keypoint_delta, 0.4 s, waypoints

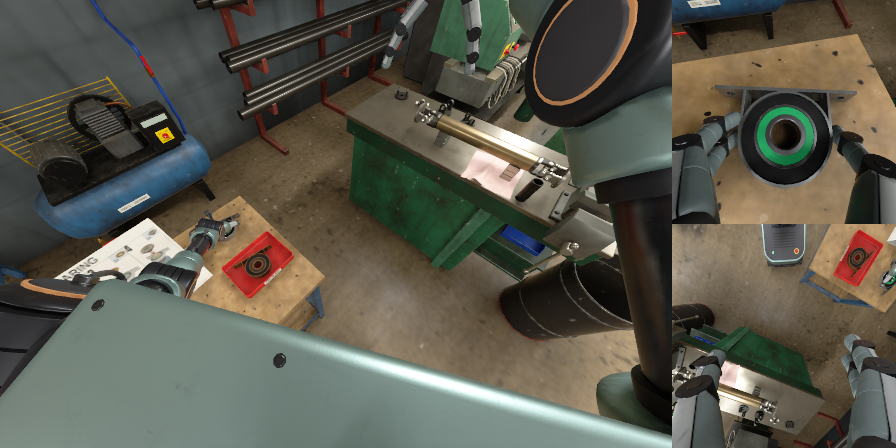R 169 183 473, 0 100 0, -97 0 24, 126, tips 0 -75 146, 12 74 147, -12 74 147. L -490 833 509, -30 81 50, 86 0 51, 96, tips 0 58 146, 12 -54 146, -12 -55 147. Base. Camera 857, 0 84 54, 100 0 0

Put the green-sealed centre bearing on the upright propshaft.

R500500500 L500500500485500491517500510t500467500i500528499m500524500 B500500500
